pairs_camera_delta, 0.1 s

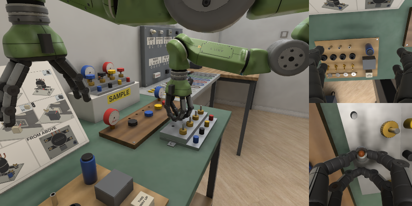R 88 52 690, 1 93 36, 76 23 -61, 13, tips 18 -12 143, 18 17 144, -18 6 145, -18 -3 145. L -215 3 365, 1 94 35, 59 -29 76, 126, tips 18 74 147, 18 -74 147, -18 -74 147, -18 74 147. Base. Camera 323, 0 -94 -35

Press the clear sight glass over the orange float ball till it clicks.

R: position x=+2 y=-2 z=-2 rotation rx=-0.3 ry=-0.1 rz=+0.3 grip=-13 thumb thumb_x=+0 thumb_y=+39 thumb_z=-29 index index_x=+0 index_y=-55 index_z=-48 middle middle_x=+0 middle_y=-50 middle_z=-53 ring ring_x=+0 ring_y=+49 ring_z=-55 | L: position x=+0 y=+0 z=+0 rotation rx=+0.0 ry=+0.0 rz=+0.1 | base forward=+0 left=+0 turn_left=+0.0
